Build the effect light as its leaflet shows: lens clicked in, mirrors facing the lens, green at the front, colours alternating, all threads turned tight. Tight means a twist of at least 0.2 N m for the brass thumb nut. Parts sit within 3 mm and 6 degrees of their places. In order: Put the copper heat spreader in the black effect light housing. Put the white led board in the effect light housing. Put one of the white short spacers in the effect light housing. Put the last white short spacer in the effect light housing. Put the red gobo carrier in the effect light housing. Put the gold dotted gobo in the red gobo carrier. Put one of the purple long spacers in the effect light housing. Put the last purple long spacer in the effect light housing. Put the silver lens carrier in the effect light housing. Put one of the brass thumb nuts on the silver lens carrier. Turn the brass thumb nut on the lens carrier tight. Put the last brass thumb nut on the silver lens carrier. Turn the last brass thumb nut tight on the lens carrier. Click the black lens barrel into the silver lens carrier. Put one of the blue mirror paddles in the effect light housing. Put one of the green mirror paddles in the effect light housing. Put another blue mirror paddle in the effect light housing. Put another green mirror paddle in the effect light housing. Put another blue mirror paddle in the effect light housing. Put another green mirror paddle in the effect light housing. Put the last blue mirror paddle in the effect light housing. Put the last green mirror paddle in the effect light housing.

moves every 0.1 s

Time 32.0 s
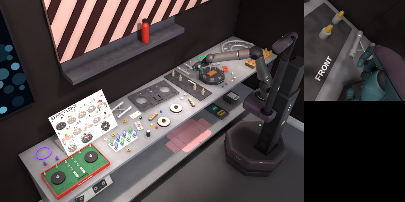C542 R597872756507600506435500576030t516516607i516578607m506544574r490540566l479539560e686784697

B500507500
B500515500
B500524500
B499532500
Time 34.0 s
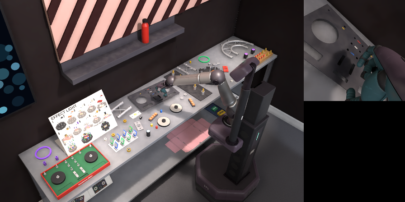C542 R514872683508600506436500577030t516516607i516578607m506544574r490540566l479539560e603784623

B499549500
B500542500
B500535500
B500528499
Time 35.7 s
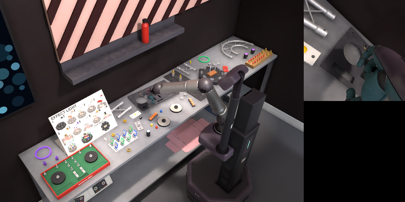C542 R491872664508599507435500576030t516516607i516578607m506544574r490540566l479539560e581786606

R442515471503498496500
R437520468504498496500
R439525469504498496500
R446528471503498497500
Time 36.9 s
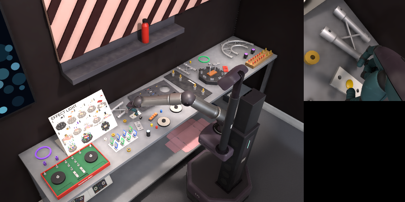C542 R462887649515598513433500574030t516516607i516578607m506544574r490540566l479539560e557808601

hold
hold
R502498501
hold
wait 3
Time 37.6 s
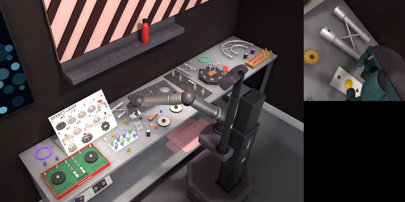C542 R462887649515598513433500574030t516516607i516578607m506544574r490540566l479539560e557808601

R503510500
R505520499
R506528499500501501500
R505529499
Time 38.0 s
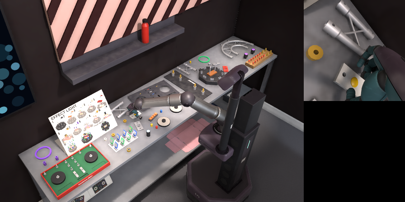C542 R463893649515598513433500574030t516516607i516578607m506544574r490540566l479539560e556809600

R503521499
hold
hold
hold
hold
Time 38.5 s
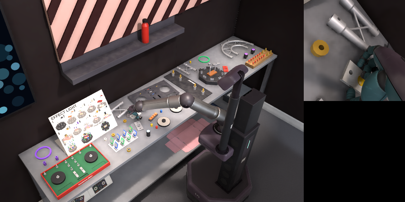C542 R463897649514598513433500575030t516516607i516578607m506544574r490540566l479539560e555811599

R501500500
R501498500
R501489500i500501501
R501479500
R501471500
R501469500
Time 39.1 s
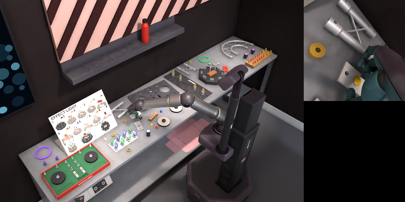C542 R463892649514598513433500575031t516516607i516579608m506544574r490540566l479539560e556809600

R501477500i500499499
hold
hold
hold
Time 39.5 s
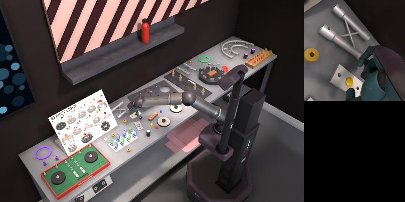C542 R463887649514598513433500575030t516516607i516578607m506544574r490540566l479539560e558807600

hold
hold
R502509500
R502520500
R502528500
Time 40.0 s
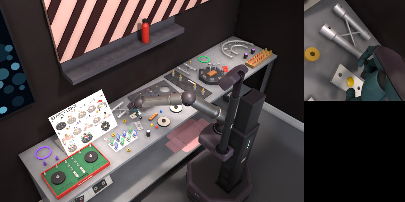C542 R463889649514598513433500575030t516516607i516578607m506544574r490540566l479539560e557808600

R501528500
R501520499
R501511499
R501504499501500500500
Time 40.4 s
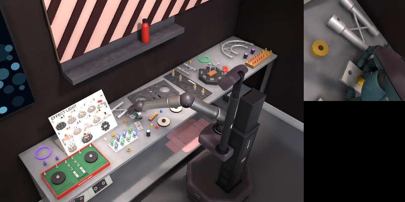C542 R463897649514598513433500575030t516516607i516578607m506544574r490540566l479539560e555811599

R501501500
hold
hold
Rt501504500i501496501
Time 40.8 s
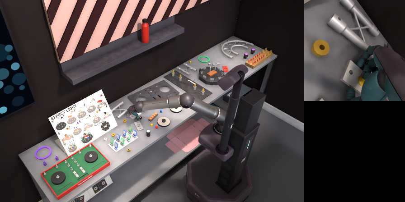C542 R463897649514598514433499575030t516516607i516578607m506544574r490540566l479539560e555811599

hold
Rt501505499i501495500
Rt500500499i500498500
Rt500503499i500497499m500500499r500500499l500500499
Rt500506498i501493498m500500497r500500497l500500497
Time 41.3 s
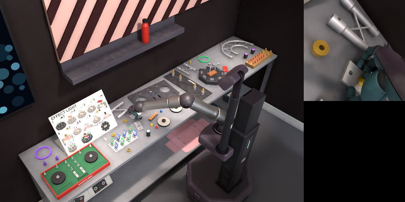C542 R463897649514598514433499575025t516519606i516575607m506544574r490540566l479539559e555811599

Rt500510498i501491497
R502497500m500500497r500500497l501500497
R502487500t501509498m500500497r500500497l501501497
R503474501i501491498m500500497
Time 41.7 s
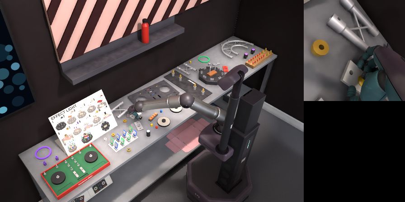C542 R463896649515598514433499575024t516520606i516574607m506544570r490540562l479540555e555811599

R512458508m500500497r500500497l500500498
R524448517m500500497r500500497l500500498
R541448529
R554453539t500509498m500500497r500501497l500501498
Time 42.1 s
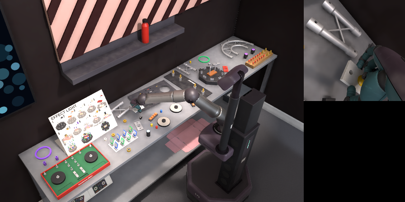C542 R471881654514598514433499575024t517520606i516574607m507544567r490540559l479540553e562802601

R564461546500501500500
R569467549m500500497l500501498
R571473550
R572476551500501499500m500501498r500501499l500501499
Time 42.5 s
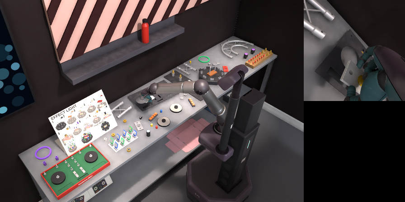C542 R492871670514598514434499575024t516520606i516574607m507544563r490541557l478541551e577789606

R573479551
R573481551500502500500
R573483551r499501499
R573485552
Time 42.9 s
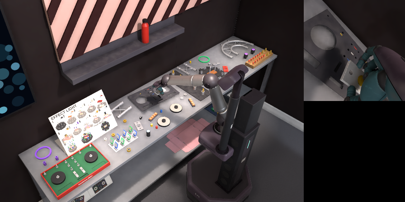C542 R514865686514598513435499576025t516520606i516574607m507545562r490542556l478542551e591781611

R574486552500501500500
R574487553
R574488552500501499500
R574489552
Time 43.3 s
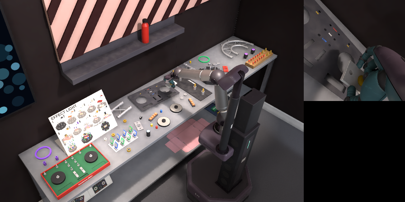C542 R537862703515598513436500577025t516520606i516574607m507545562r489543556l478542551e603777616

R574490552500502500500
R574490553
R574491553
R575492553501501500500
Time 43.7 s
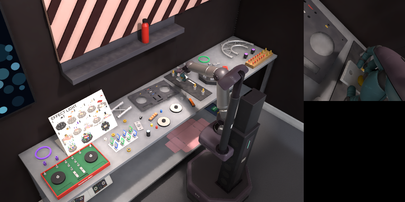C542 R559859719515598512437500578025t516520606i516574607m507545562r489543556l478542551e610776620

R575492553501501500500
R575493553
R574494552500501500500
R574495552
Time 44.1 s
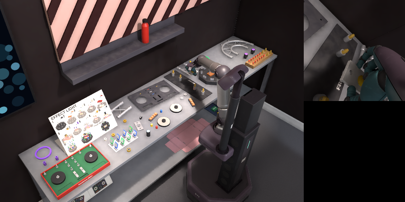C542 R582857736515598512438500578025t516520606i516574607m507545562r489543556l478542551e613777627

R574496552501501500500
R575497553501501500500
R575498553
R574499552501501500500e514519548
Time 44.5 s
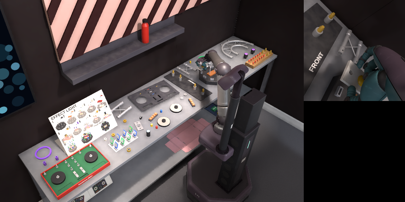C542 R605856753515598513439499579025t516520606i516574607m507545562r489543556l478542551e616780640

R572501550
R567504547501501500500
R554509537
R538512526500501500500
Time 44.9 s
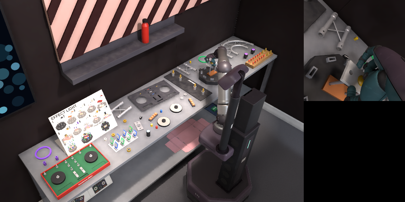C542 R625858767515598513439499579025t516520606i516574607m507545562r489543556l478542551e622787655

R522510514
hold
hold
hold
